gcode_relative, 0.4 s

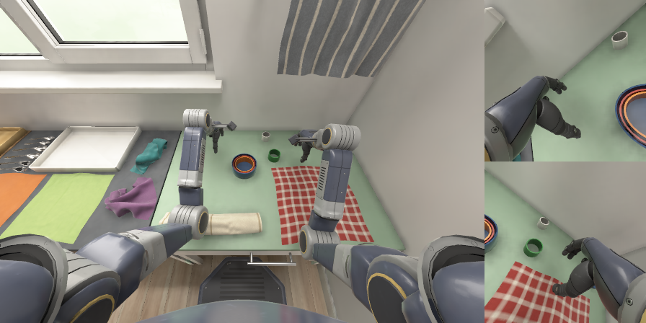R 530 -231 931, 7 0 -100, 100 0 7, 65, tips 14 7 124, 24 87 126, 6 87 126, -10 40 66, -22 39 60. L 619 110 894, 0 -1 -100, -99 11 0, 89, tips 15 5 125, 24 -99 126, 6 -99 125, -10 -40 66, -22 -39 60. Base. Head 0 53. Camera 108 0 1420, 60 0 -80, 0 -100 0

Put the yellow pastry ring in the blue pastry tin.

T1 G91 G1 X0.0 Y0.0 Z0.0 A0.0 B0.0 C0.0 S65.5
T2 G91 G1 X40.5 Y57.8 Z2.7 A0.4 B0.1 C2.9 S86.0
T2 M100 (thumb) 0.1 1.1 0.3
T2 M100 (index) -0.1 0.6 0.1
T2 M100 (middle) 0.2 1.4 0.0
T2 M100 (ring) 0.0 0.0 0.7
T2 M100 (little) 0.8 0.0 -0.1
